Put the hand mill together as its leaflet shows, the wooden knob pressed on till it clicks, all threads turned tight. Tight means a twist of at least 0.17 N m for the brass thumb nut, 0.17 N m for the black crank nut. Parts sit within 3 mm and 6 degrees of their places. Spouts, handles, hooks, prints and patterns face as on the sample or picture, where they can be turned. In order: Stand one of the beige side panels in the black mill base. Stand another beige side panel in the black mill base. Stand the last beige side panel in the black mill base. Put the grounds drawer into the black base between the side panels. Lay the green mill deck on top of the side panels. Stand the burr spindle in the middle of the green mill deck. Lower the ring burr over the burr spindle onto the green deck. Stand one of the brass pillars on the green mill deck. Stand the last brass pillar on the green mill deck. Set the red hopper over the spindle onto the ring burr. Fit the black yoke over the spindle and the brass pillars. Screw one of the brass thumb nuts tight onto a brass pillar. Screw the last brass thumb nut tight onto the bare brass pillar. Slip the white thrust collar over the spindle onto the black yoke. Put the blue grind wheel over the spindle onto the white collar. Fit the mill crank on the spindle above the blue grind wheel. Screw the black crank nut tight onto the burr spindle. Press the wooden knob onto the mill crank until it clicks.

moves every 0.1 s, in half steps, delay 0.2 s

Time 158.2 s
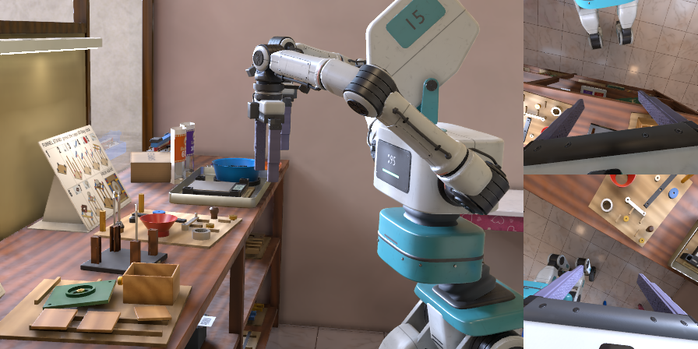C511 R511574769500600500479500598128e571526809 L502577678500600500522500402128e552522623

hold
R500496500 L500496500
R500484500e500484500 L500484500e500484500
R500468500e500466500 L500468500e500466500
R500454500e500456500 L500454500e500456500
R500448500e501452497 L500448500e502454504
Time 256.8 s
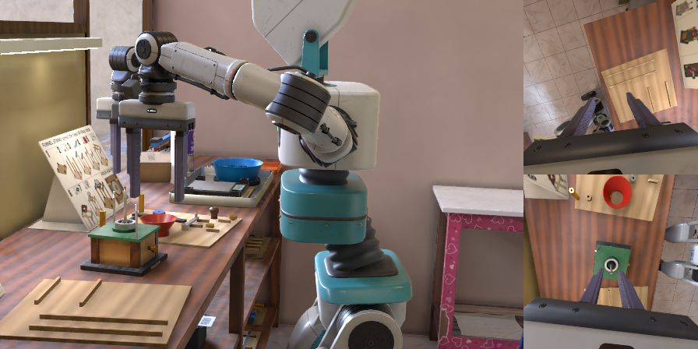C511 R418581692500600499597500475035e462520752 L452571585500600500403500525075e512522545

R493522603500502500500
R492522605
R492522605
R491522603502502499500
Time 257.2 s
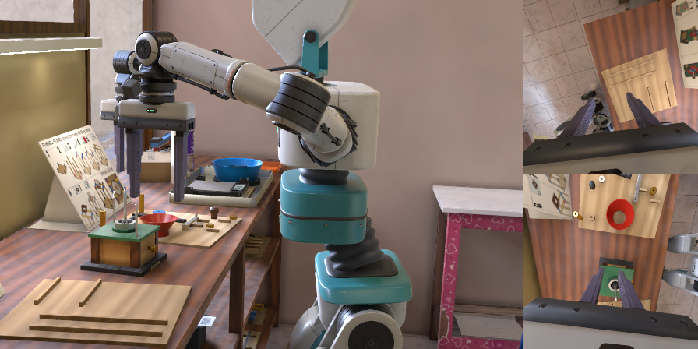C511 R417585713500600499597500474035e466522767 L452571585500600500403500525075e512522545

R491522603
R492520605
R492520605e532512545
R492522605502502499500e535510542
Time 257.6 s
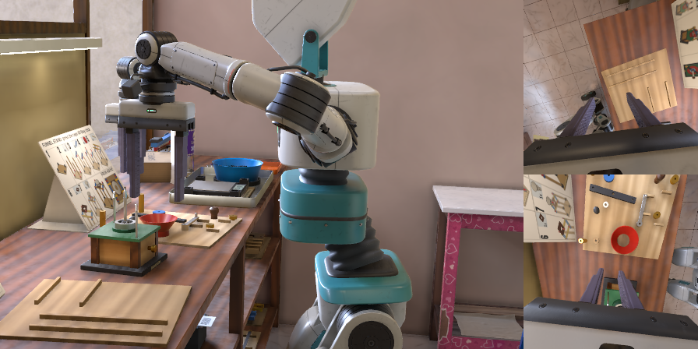C511 R415589736500600499596500473035e473526781 L452571585500600500403500525075e512522545

R491522603
R492522605500502500500
R492520605
R492520605
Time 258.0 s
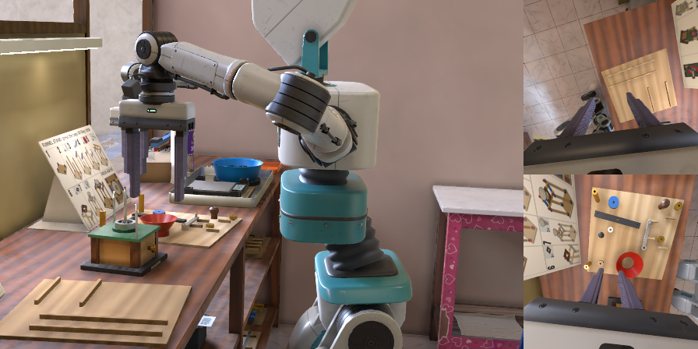C511 R413594759500600499596500472035e480529791 L452571585500600500403500525075e512522545

R491522603503502501500
R491522603
R491520603
R491522603500502500500
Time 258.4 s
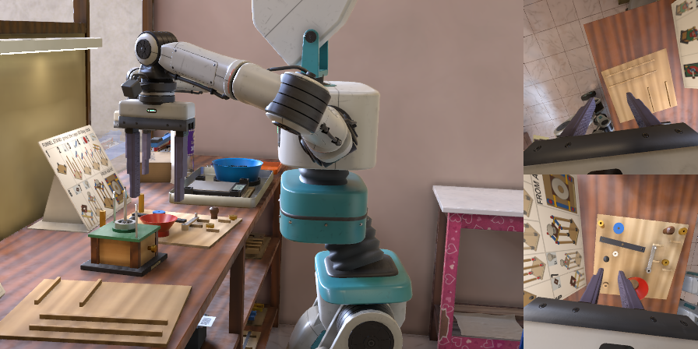C511 R411599782500600500596500471035e485533796 L452571585500600500403500525075e512522545

R492526599
R492536590
R493550566503502501500
R497560540
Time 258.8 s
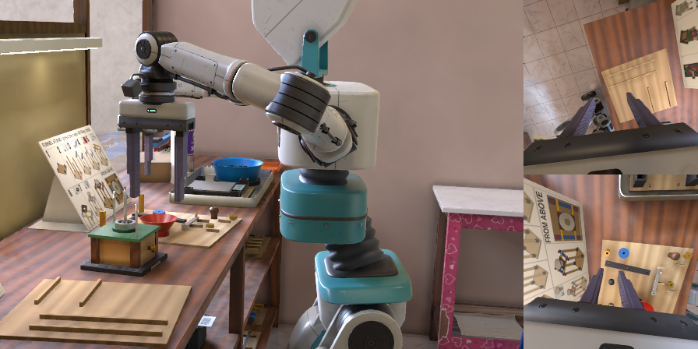C511 R409604804500600499595499470035e485537797 L452571585500600500403500525075e512522545

R498554516
R498538505
R498518501
R499506498
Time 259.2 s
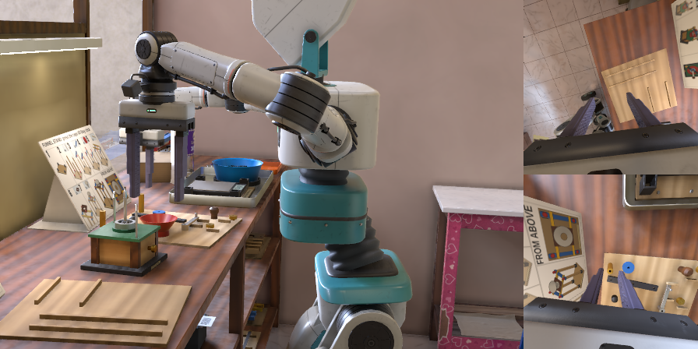C511 R409616812500600500595500469035e482542795 L452571585500600500403500525075e512522545

hold
hold
R500512500e499498498
R500524500
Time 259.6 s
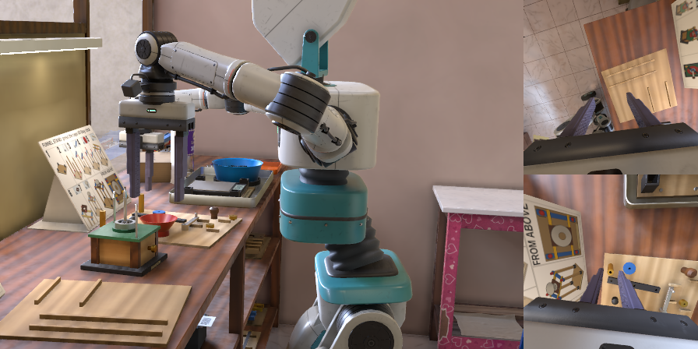C511 R409617811500600500595500469035e482544795 L452571585500600500403500525075e512522545

R498532501
R498536501
R498530501
R500520500
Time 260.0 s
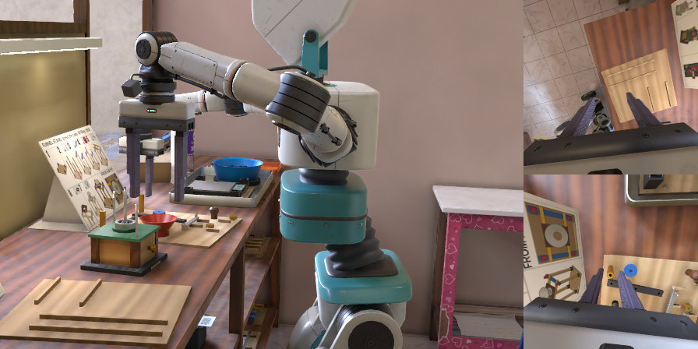C511 R409623812500600500595500469035e481545795 L452571585500600500403500525075e512522545

R500510500
hold
hold
R500500500500500500472
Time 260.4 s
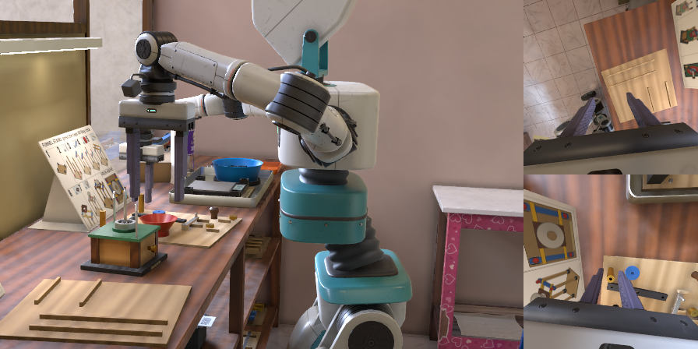C511 R409627812500600500595500469035e481547794 L452571585500600500403500525075e512522545

hold
hold
hold
hold
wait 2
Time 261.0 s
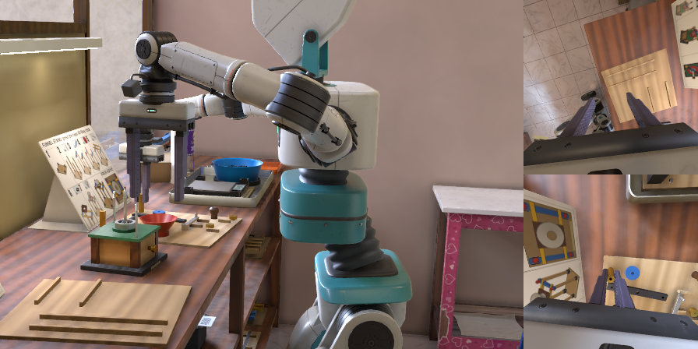C511 R409627812500600500595500469015e481547794 L452571585500600500403500525075e512522545

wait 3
R500482500
R499462498
R501440491
R500428480
R500436454500498500500
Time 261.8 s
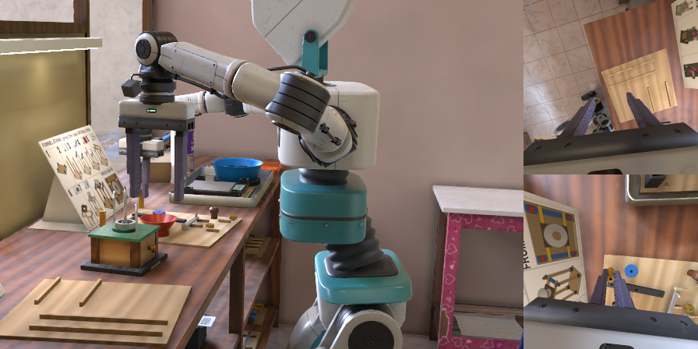C511 R409621811500600500595500469015e481545795 L452571585500600500403500525075e512522545

R501450424
R501460404
R501462398499498498500
R500464396e490474487
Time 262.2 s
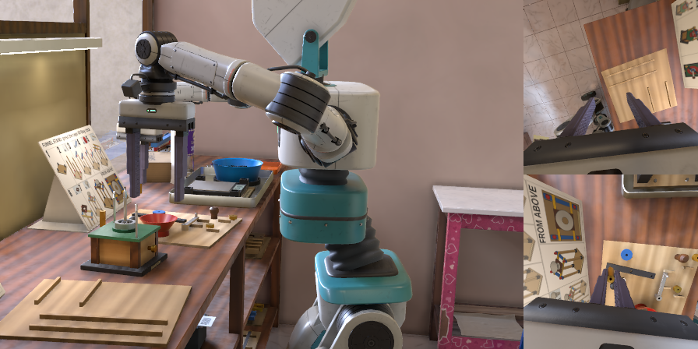C511 R409608799499600500595501470015e484539797 L452571585500600500403500525075e512522545

R501464393
R501464393
R500464396498498501500
R500464396
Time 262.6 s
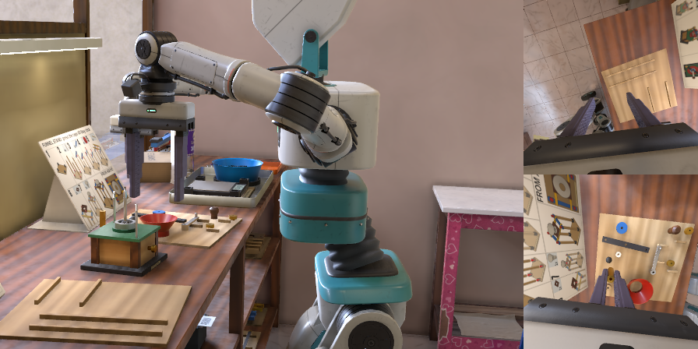C511 R409601776500600501596500471015e482534794 L452571585500600500403500525075e512522545

R499462394
R501462393499498498500
R502464395e469474452
R500464396498498501500e470472450
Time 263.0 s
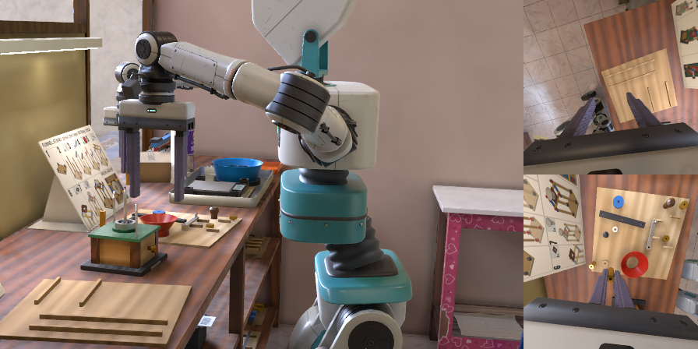C511 R409593753500600500596500472015e477530788 L452571585500600500403500525075e512522545

R500464396
R500464396500498500500
R500464396
R501466398
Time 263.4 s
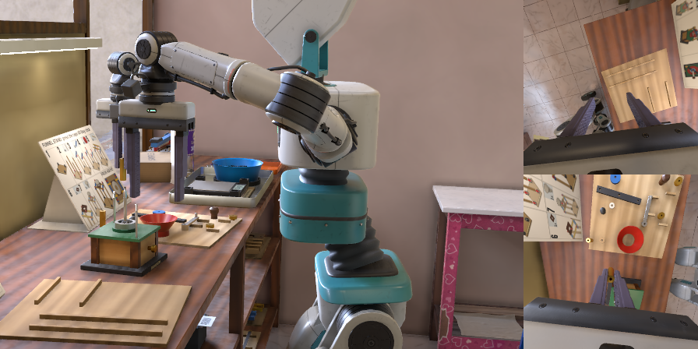C511 R409585730500600500596500473015e470524777 L452571585500600500403500525075e512522545

R500470407498498501500
R500492426
R500516448
R500532474
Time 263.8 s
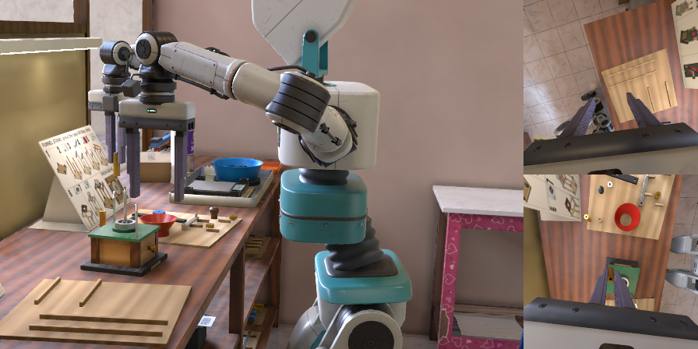C511 R409578709500600500597500474015e464520761 L452571585500600500403500525075e512522545

R499532492
R500520500
hold
hold
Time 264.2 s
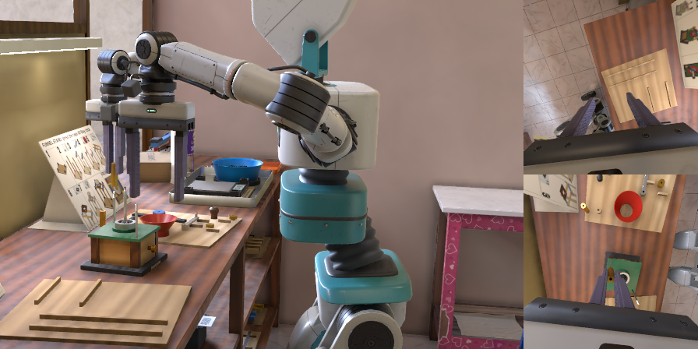C511 R409584704500600500597500475015e462523757 L452571585500600500403500525075e512522545

hold
R500502500
R498506501
R498510501
R500510500
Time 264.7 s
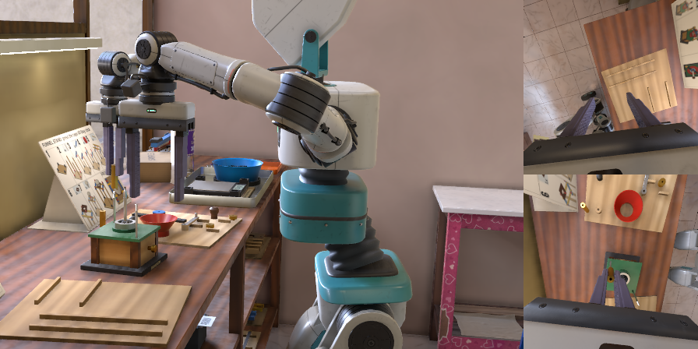C511 R409585704500600500597500475015e462523757 L452571585500600500403500525075e512522545

R500510500
R500510500
R500510500
R500510500
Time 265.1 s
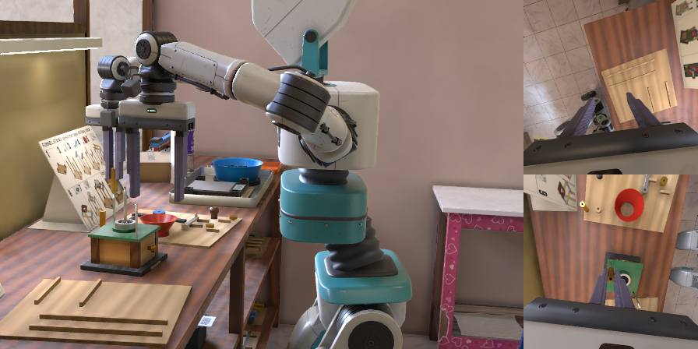C511 R409587704500600500597500475015e462524758 L452571585500600500403500525075e512522545

R500506500
hold
R500500500
hold
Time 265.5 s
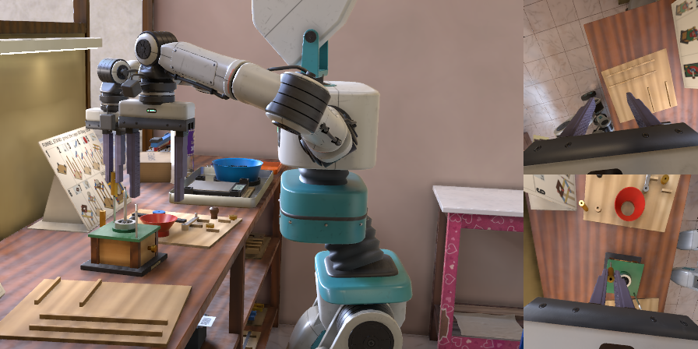C511 R409589704500600500597500475015e461525758 L452571585500600500403500525075e512522545

hold
R500512500
R500526500
R500538500e499508503
R500544500
R500546500
R500546500
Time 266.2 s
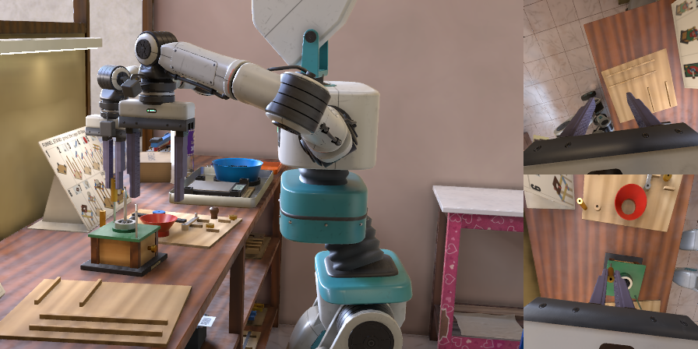C511 R409594704500600500597500474015e461527758 L452571585500600500403500525075e512522545

R500536500
R500526500
R500518500
R500512500500500500516
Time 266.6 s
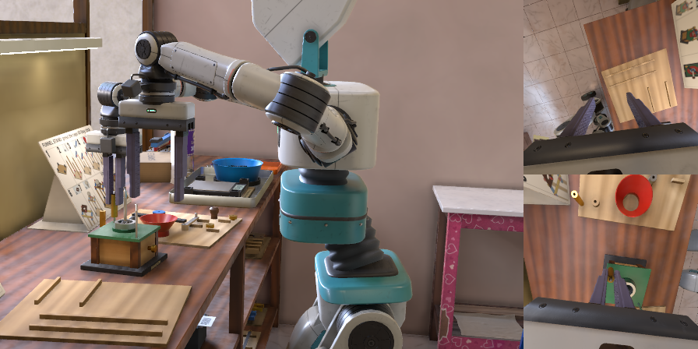C511 R409604704500600500597500475015e460531759 L452571585500600500403500525075e512522545

R500506500
hold
hold
hold
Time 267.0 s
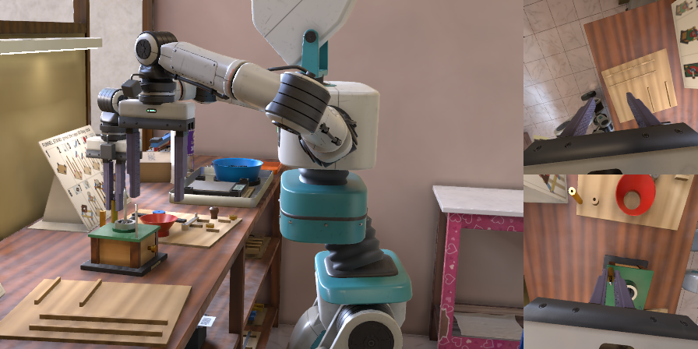C511 R409607704500600500597500475015e460532759 L452571585500600500403500525075e512522545

hold
R500484500
R500464500
R500440500
R501426502500500500504
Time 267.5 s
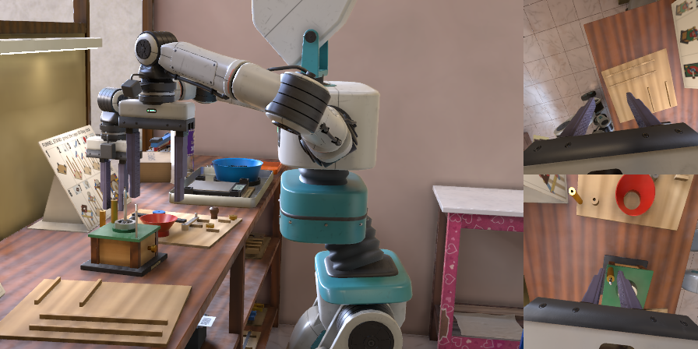C511 R409606704500600500597500475031e460532759 L452571585500600500403500525075e512522545

R500428504
R496444512
R489474531
R481504553502502499500
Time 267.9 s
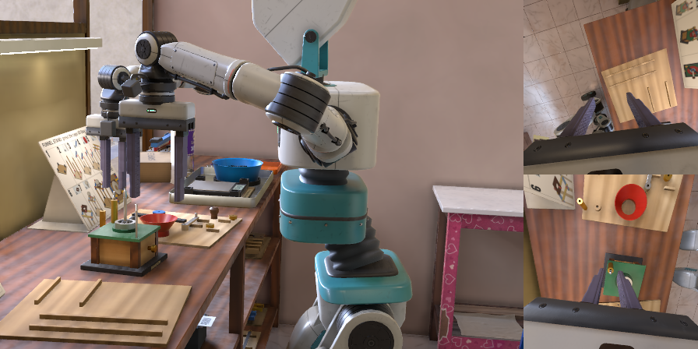C511 R409591704500600499597500475031e461526759 L452571585500600500403500525075e512522545

R473524576
R470532589500502500500
R466536595500504500500
R467536596
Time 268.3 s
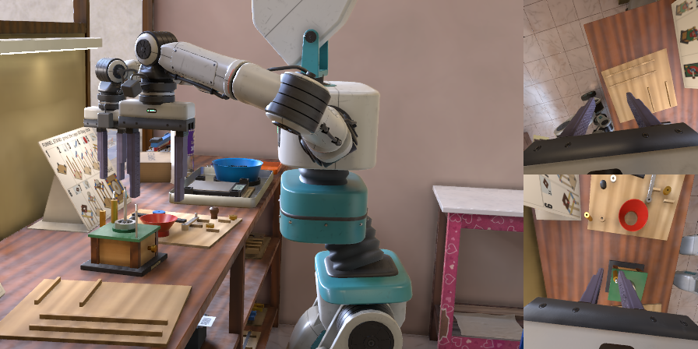C511 R405590715500600500596500474035e463526763 L452571585500600500403500525075e512522545

R467536596500502500500
R466536595501502502500
R468542589501502502500
R471548581502502499500
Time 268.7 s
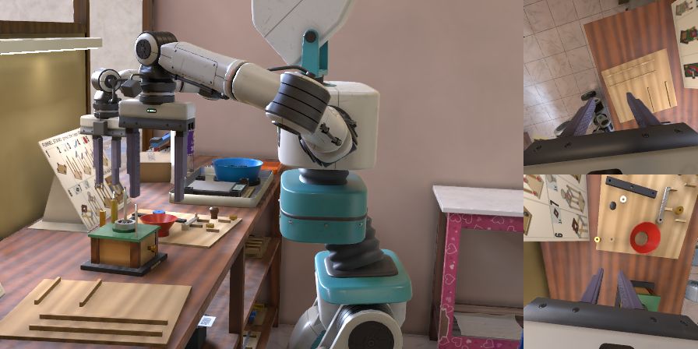C511 R399597733500600500596500472035e465532770 L452571585500600500403500525075e512522545

R479558559502502499500
R488564533501502502500
R495554515
R498538505
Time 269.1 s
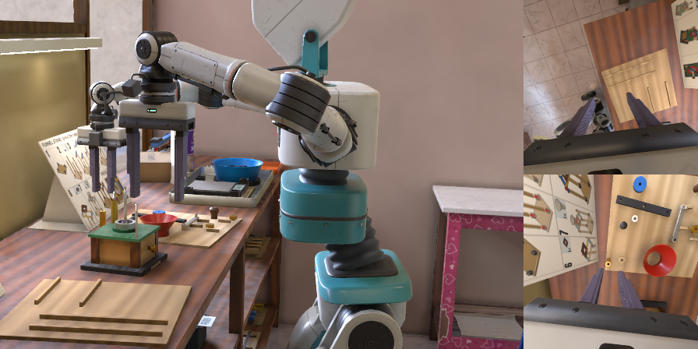C511 R392608753501600500595499470035e464538771 L452571585500600500403500525075e512522545

R498518501
R499506498
hold
R500500500
